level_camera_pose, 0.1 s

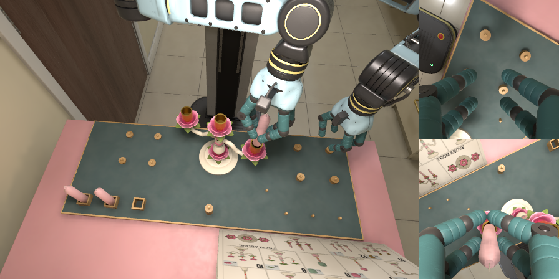R 98 430 258, -15 95 -27, -87 0 50, 0, tips 18 -10 128, 19 6 127, -19 16 130, -19 -16 131. L 310 554 311, 0 100 0, 36 0 -93, 26, tips 19 21 131, 19 -21 131, -19 -21 131, -19 21 131. Base. Camera 696, -1 87 48, 100 1 0
R524608315485595473413500550000t500500500i500500500m500500500r500500500 L578638328500600500536500407026t500500500i500500500m500500500r500500500 B500500500

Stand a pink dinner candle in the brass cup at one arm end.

R524610315485595473413500550000t500499500i500499499m500489496r500511496
